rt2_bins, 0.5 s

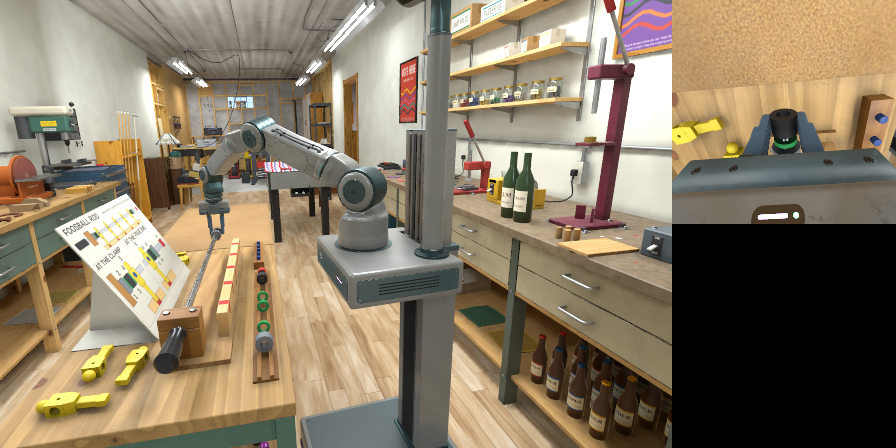R 483 -516 72, 1 0 -100, -100 8 -1, 32. Base. Camera 408 988 457, -25 -93 -25, -96 27 -3

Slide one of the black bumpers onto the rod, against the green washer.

0 130 152 128 128 129 128 255 128 128 128
